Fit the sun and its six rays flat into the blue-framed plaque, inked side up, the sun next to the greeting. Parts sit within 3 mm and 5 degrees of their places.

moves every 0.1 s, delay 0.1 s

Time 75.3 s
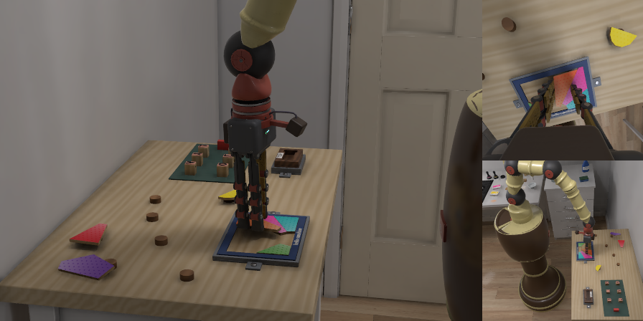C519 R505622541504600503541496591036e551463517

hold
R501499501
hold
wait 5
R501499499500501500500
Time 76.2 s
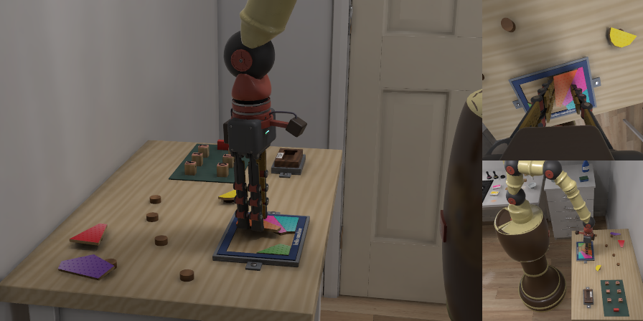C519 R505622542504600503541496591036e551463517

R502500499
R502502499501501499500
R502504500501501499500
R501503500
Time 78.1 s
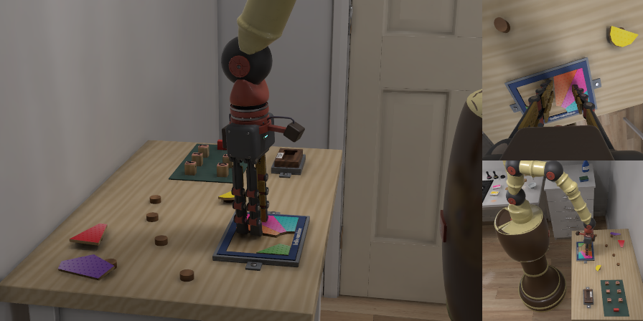C519 R505625543505600504543494590042e550465518

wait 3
R501495500
R500491500500501500540
R499485499500501500540
R498482498500502500540
R490484493502509500540
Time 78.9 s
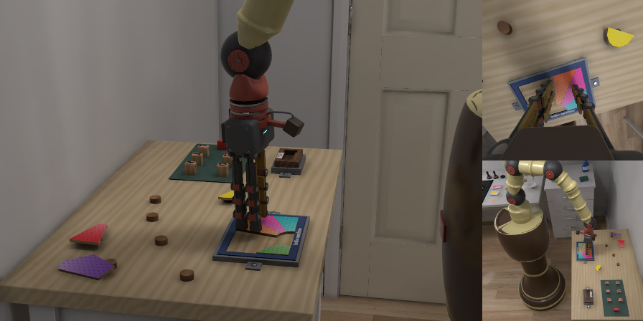C519 R505622543505600504543494590042e551463517

R478490487503517500540
R462496479505528500540
R451498473507537501500
R445499469509543503500
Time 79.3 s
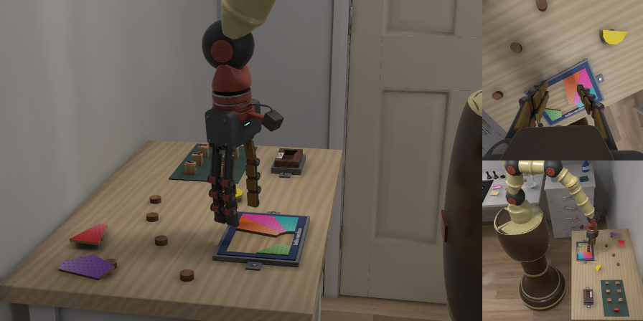C519 R495617537507600507564491576070e548463512

R442498468509545504500
R442498467509545505500
R440497467510546507500
R440498466511546508500
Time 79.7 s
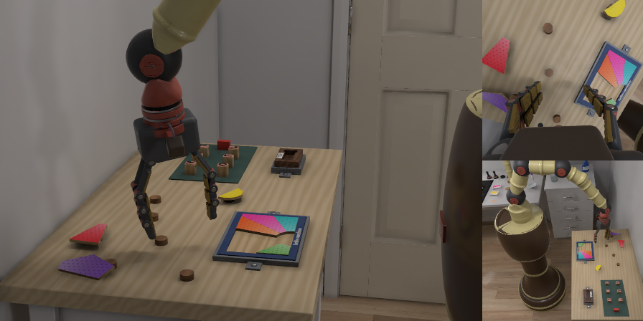C519 R471618524510598515597487521093e535472501

R440498467511545509500
R447500471510541509500
R455502477508535509500
R470507486506524507500
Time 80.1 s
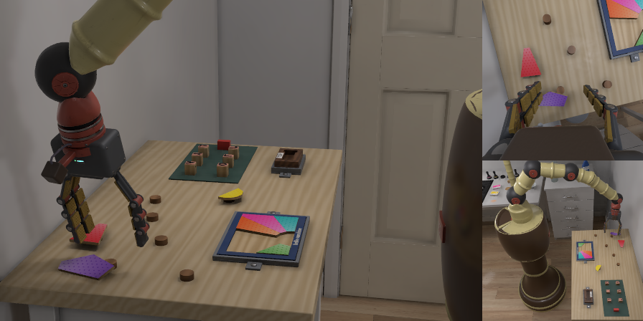C519 R446618509513596524590499456093e522488490

R484510494503514505500
R495510500501506503500
R500505502500502502500
R501501502
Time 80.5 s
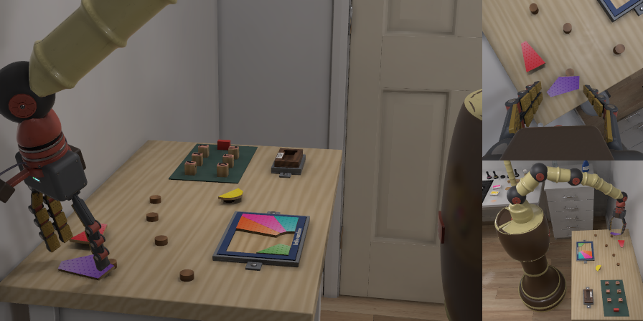C519 R436622505514595527576507435093e517498487

hold
hold
hold
hold
hold
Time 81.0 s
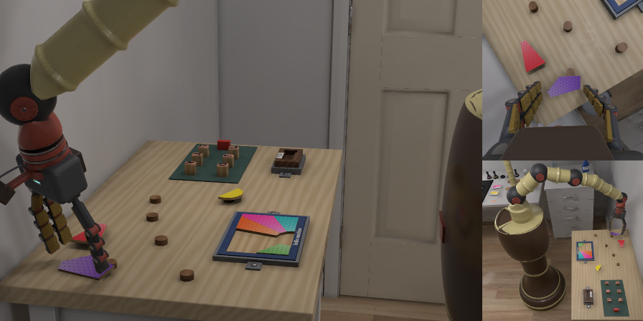C519 R436623505513596526575508435093e517499487

R503498502
hold
hold
hold
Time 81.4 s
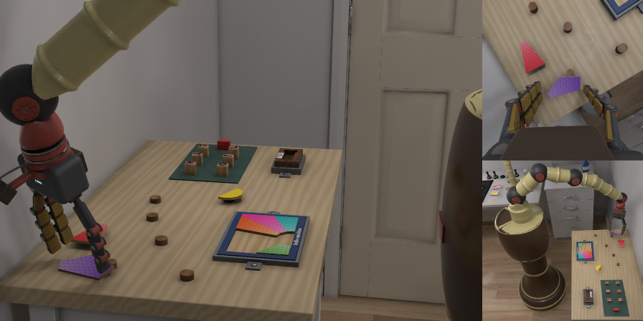C519 R437623505513596526575508435093e517499487

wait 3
R502499501
R503501502
R503505503
R503508503
R503507502
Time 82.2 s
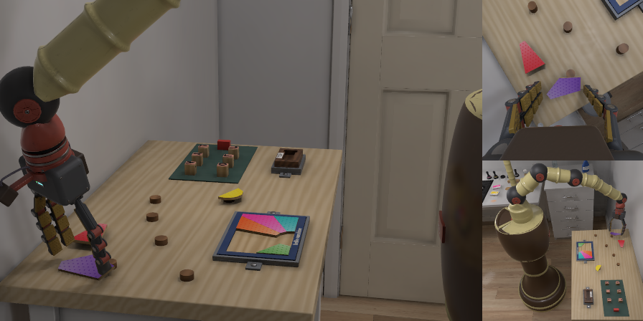C519 R437624506513596526575508435093e517500488

R502503502
hold
hold
R502498500500500500487
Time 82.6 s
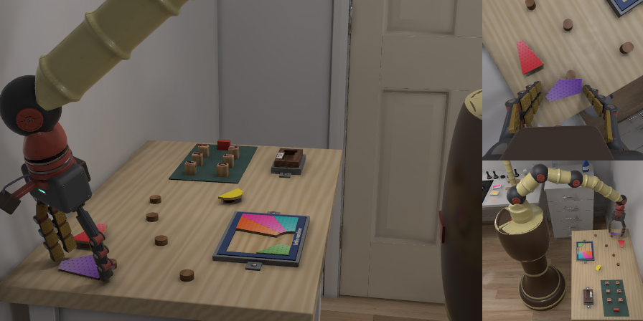C519 R437627506513596526575508435093e517501488

hold
hold
R501498501
hold
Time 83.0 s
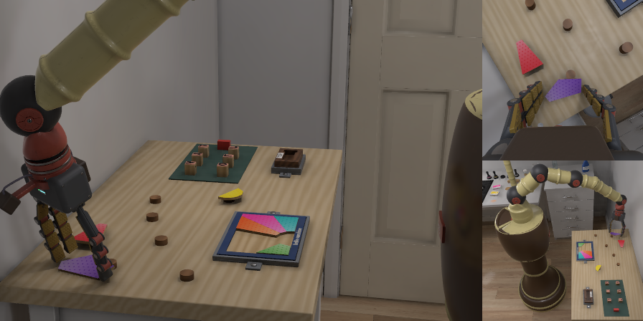C519 R437627506513596526575508435086e517501488

hold
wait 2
R501495500
R501491499
R500483496
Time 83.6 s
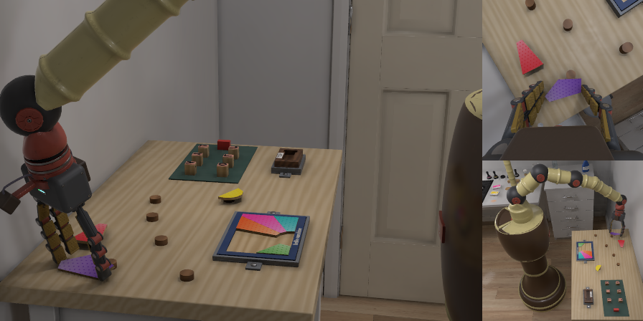C519 R437627506513595526575507435082e517501488

R500477495500498500500
R503478497499493499500
R510485500497486496500
R518492504495476493500e506492504
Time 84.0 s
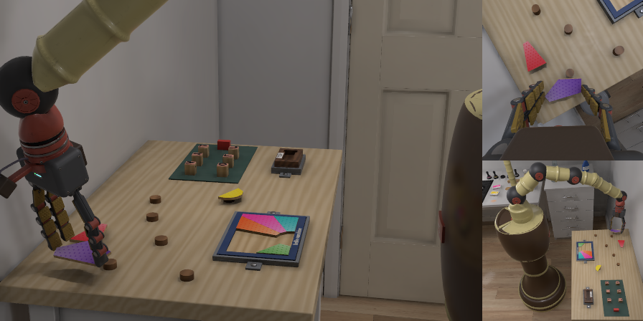C519 R437619504512596527578507438082e518495487

R524496508493466492500e510490506
R530498510492458490500
R533498510492454490500
R534499509492452490500
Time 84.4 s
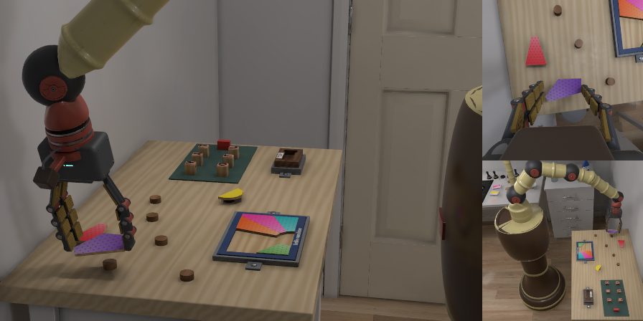C519 R446617507511597524598493481082e524487489

R533498510492452490500
R533498510492452490500
R533499510492451490500
R533498510493451491500
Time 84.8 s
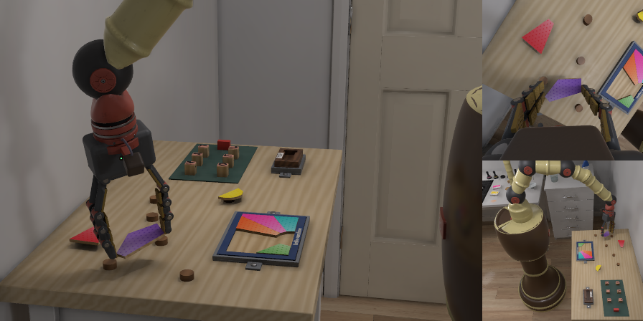C519 R460618511509598519585482550082e530477493

R534498510493451492500
R534498510493451493500
R533498510493451493500
R533498510493451493500e513491510
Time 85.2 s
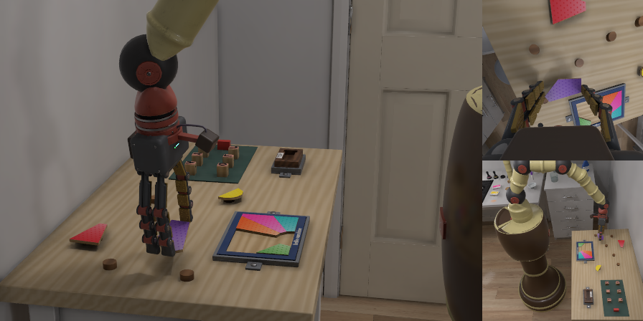C519 R473617515507599515527483595082e536468497

R534499510494451494500
R533498510494450495500
R533498510494450495500
R532498510495451496500
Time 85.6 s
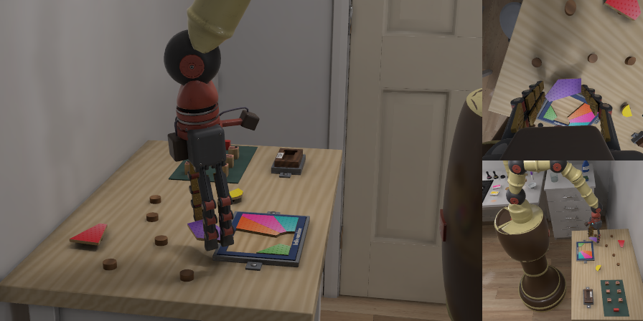C519 R487617519506599511455493589082e543463501

R532499509495453496500
R528501508496458497500
R523504507496466498500
R516508505498478499500
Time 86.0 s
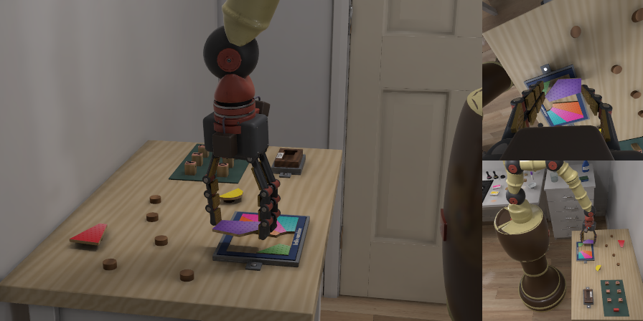C519 R499617523505600507412501547082e547458505

R509511502499488499500
R504509501500495499500
R501505500
R501501500500500500500
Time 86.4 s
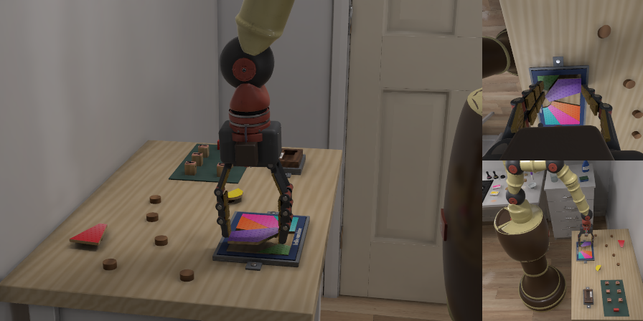C519 R504622525505600506402504519082e546460508

hold
hold
hold
hold
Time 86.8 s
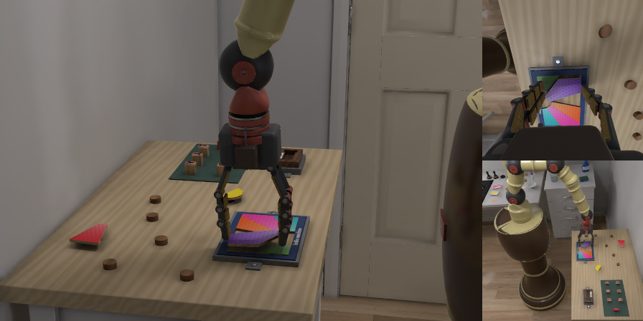C519 R504623525505600506402504519082e546460508

hold
R500498500
R500498499
hold
hold
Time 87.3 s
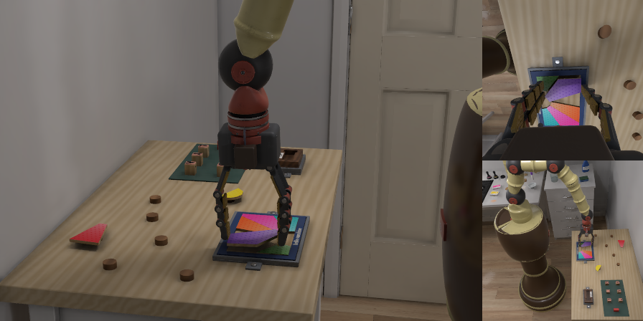C519 R504623524505600506402504519082e546460508

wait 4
R501500501499500501500
R501501501498499501500
R502503501497499501500
R501504501498500501500
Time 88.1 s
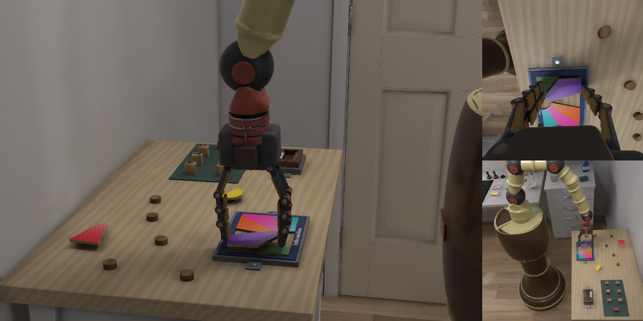C519 R504623525504600504402503519082e546460508

R501504500499500501500
hold
R501500499
R501499499
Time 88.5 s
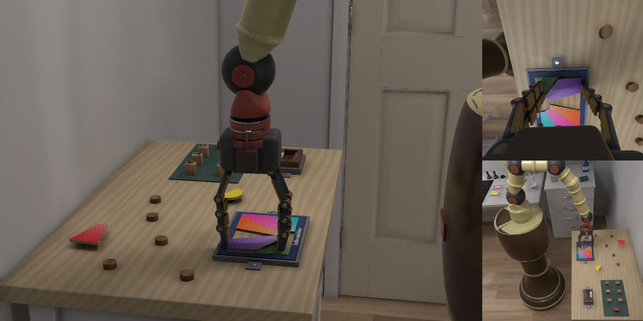C519 R504625525503600502402503518082e545461510

R500499498
R499498498
R499498498
hold
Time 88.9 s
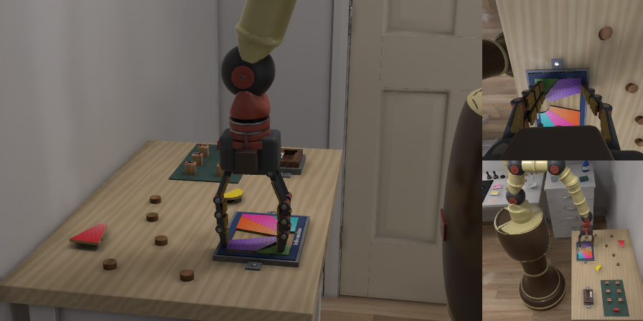C519 R504625524503600502402503518082e545462509

hold
hold
R501498500500500500506
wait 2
R501499500
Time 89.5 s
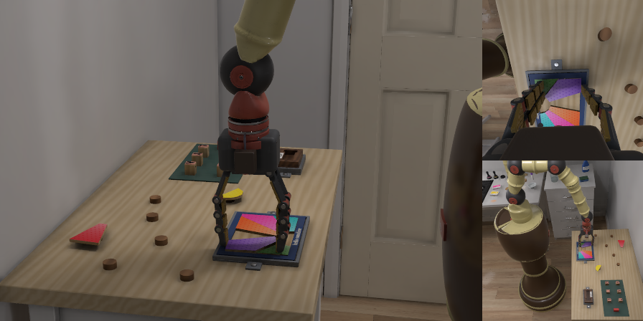C519 R503625524503600502402503518082e545462509

hold
hold
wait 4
R501496500
R501492500500500500495
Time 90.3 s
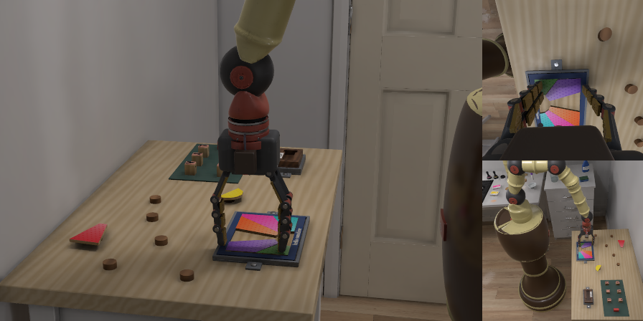C519 R503625524503600502402503518088e545462509

R500485500
R498481501500502501500
R491483502500507501500
R483487504500513500500
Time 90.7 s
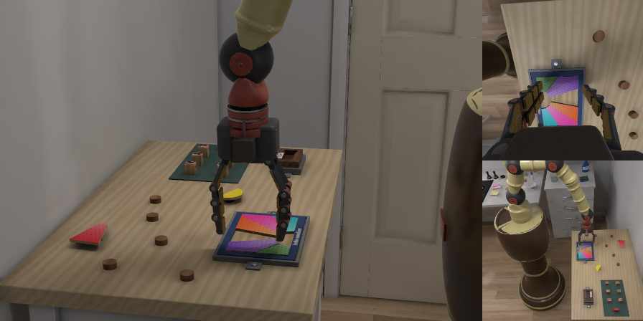C519 R503620524503600502402502519088e547458508

R468493507500523500500
R454497510500533501500
R444499511500540502500
R439499512500544502500
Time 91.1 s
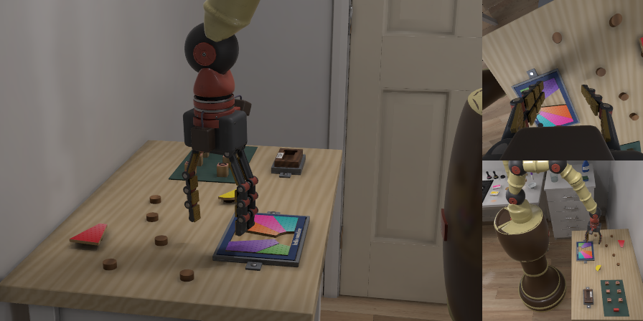C519 R487617527503600501417502556083e543460509

R437498513500546502500
R437497513500546502500
R438497513500546502500
R440498512500544502500
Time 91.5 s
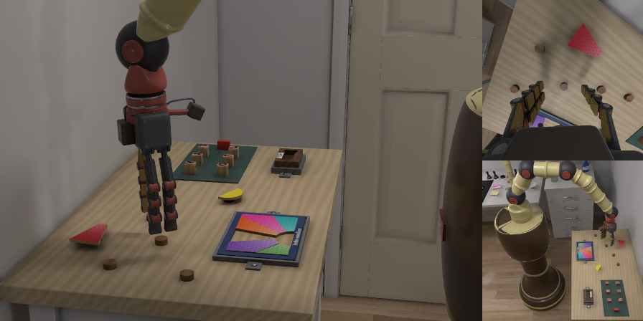C519 R459617531502600500471501596083e531471511

R447500510500538502500
R458502508501531502500
R473505506501521502500
R486506503500511502500
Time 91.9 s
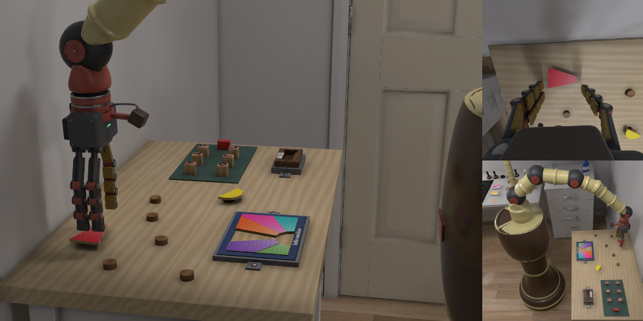C519 R438619535502600499523500597083e521485513

R496504501500504502500
R500501500
hold
R501499500
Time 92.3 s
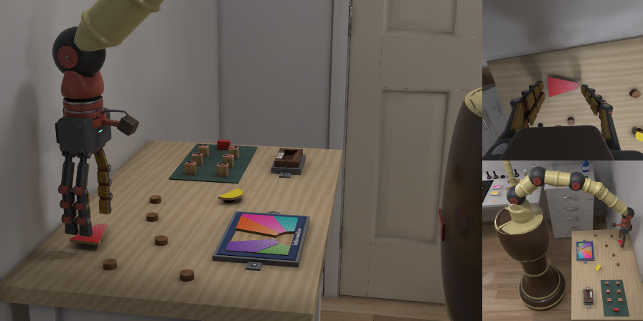C519 R436621536500600499529501596083e519489514

R501499500500500500500
hold
hold
hold
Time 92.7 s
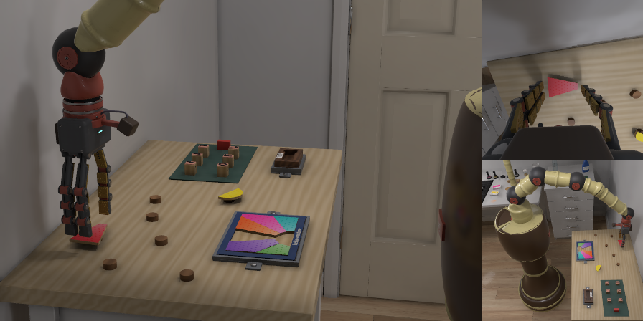C519 R435621536500600499529500596083e519490514

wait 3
R502500500
R502502500
R502506500
R502508500
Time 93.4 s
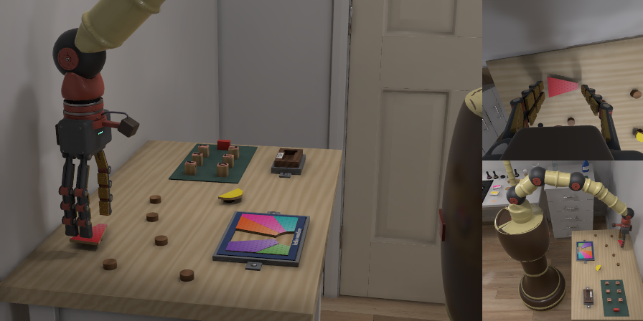C519 R436622536500600499529500596083e519490514

R502507500
R501503501
hold
hold
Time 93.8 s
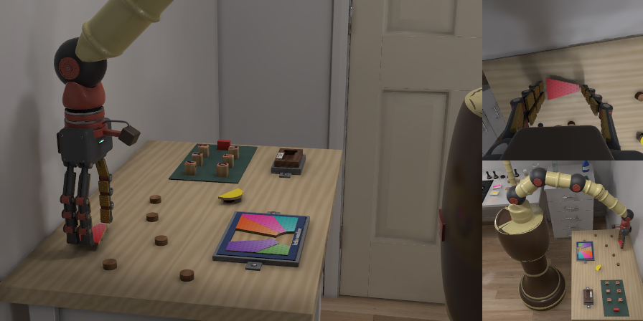C519 R436625536500600499529500596083e518492514

R502498499500501500487
hold
R501499500500500500500
hold
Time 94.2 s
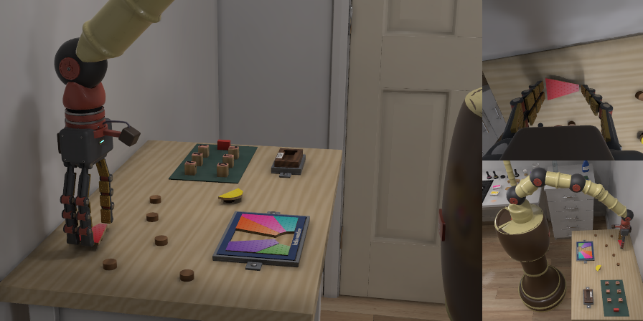C519 R436625536500600499530500595083e518492514

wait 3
R501498500500500500497
R501498500500500500497
R501498500500500500497
R502498500500500500497
R502498500500500500497
hold
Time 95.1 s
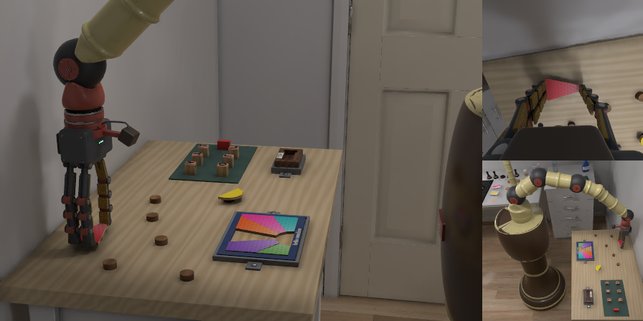C519 R436625536501600499529500596073e518493514

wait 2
R501495500
R501492500
R501485500
R504481499500501501500
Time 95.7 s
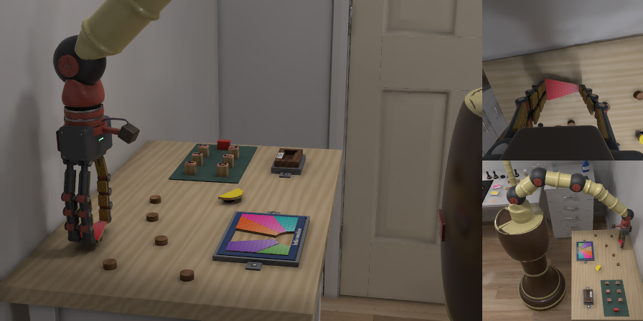C519 R436624536501600499529500596073e518492514

R510481499500506501500
R520487499500511500500
R534493499499520499500
R546497498499528499500e517481501
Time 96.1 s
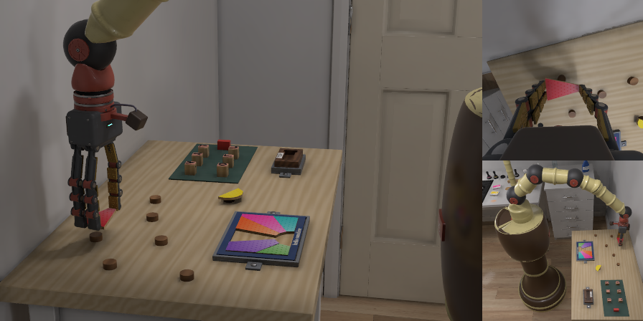C519 R441617536500600500540500592073e521484514

R558498497499535499500e525478501
R564498497499539499500
R566498497499541499500
R566499496499541499500
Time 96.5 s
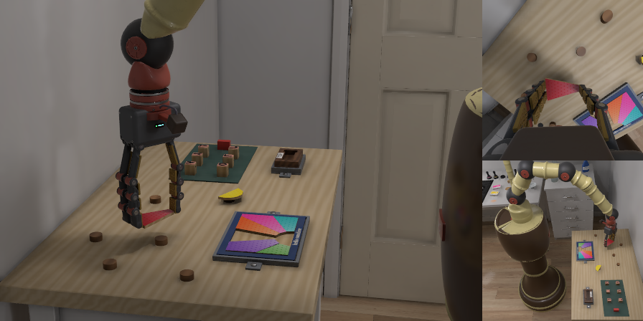C519 R466617535500600498581501558073e533472514

R564499496499540498500
R562500496499538498500
R554502498499533498500
R544504498499527498500
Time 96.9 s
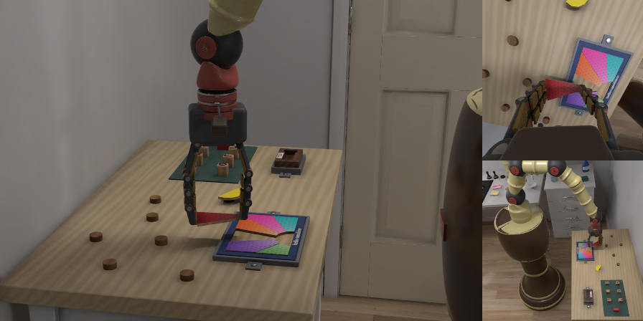C519 R492618534499600497600501504073e545461515

R529508498500518498500
R516511498500510499500
R506509499
R502505500
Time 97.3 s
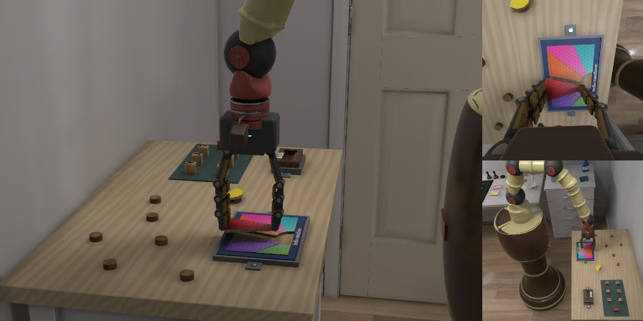C519 R503622533500600497598499480073e549460516

hold
R502499500
hold
hold
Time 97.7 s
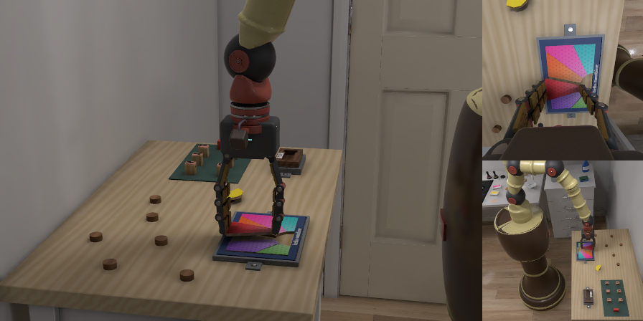C519 R503623533500600497598499481073e548461516

hold
hold
hold
R501499499501500500500
R501500499
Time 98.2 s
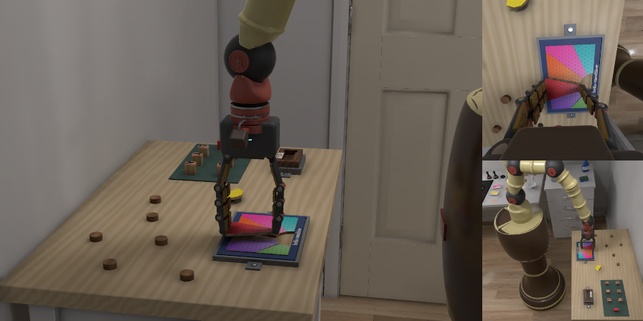C519 R503623533500600497598499481073e548461516

R501502499501500499500
R501504500
R500503500501500500500
R501501500
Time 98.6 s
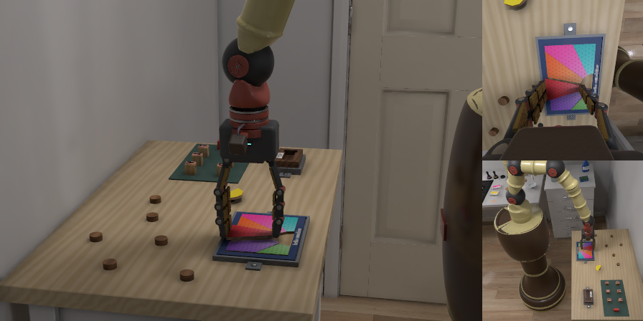C519 R503625533501600498598498481073e547462516

hold
R503498499
R504498499
R505499499
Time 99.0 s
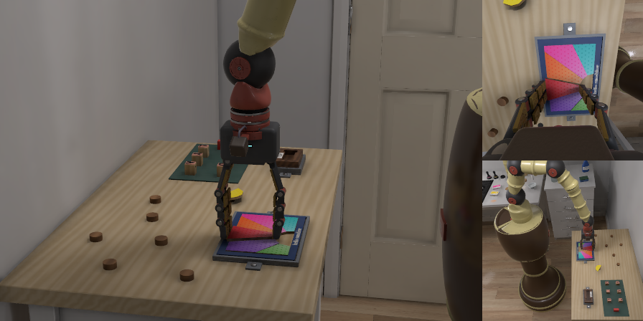C519 R503625533501600499598499481073e547462516

hold
R502498500
R502498500
hold
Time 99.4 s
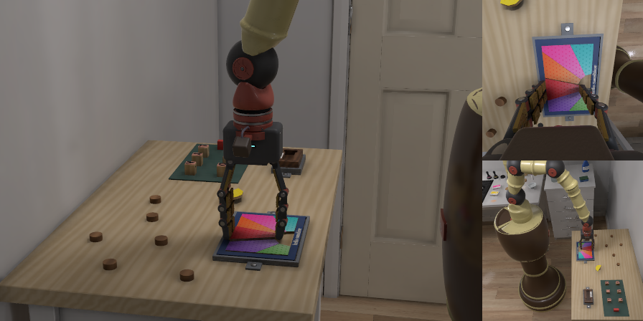C519 R504625533501600499598499481073e547462516

hold
hold
R500498500500500500507
hold
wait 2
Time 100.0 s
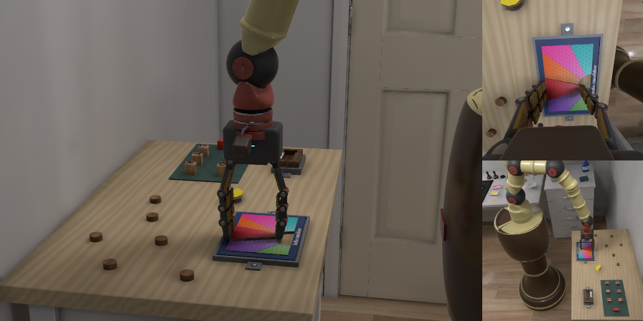C519 R504625533501600499598499481073e547462516

hold
hold
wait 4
R501496500
R501492500500500500460
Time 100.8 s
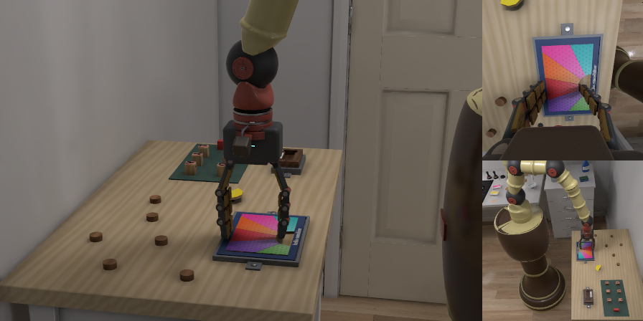C519 R504625533501600499598499481080e547462516

R501485501500500500460
R501481503500501500460
R499483512500504500500
R497489524500508500500
